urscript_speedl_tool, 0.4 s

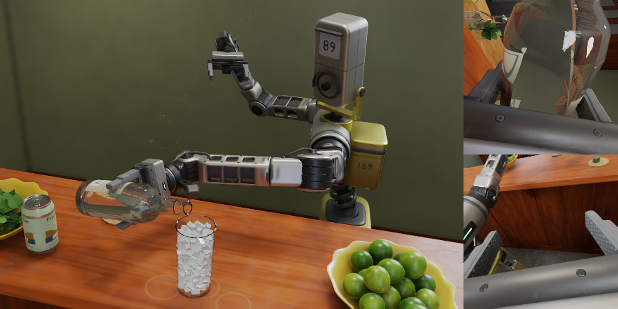R 20 491 1601, 9 31 -95, -100 1 -9, 110. L -197 542 843, -61 3 -79, -23 -96 14, 78. Camera 1816, 3 44 90, 100 -6 0

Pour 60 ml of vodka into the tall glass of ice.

speedl(in_tool([0.000, 0.000, 0.000, 0.00, 0.00, 0.00]), a=5) # right
rq_move(0) # right
speedl(in_tool([0.000, 0.000, 0.000, 0.00, 0.00, 0.00]), a=5) # left
rq_move(97) # left
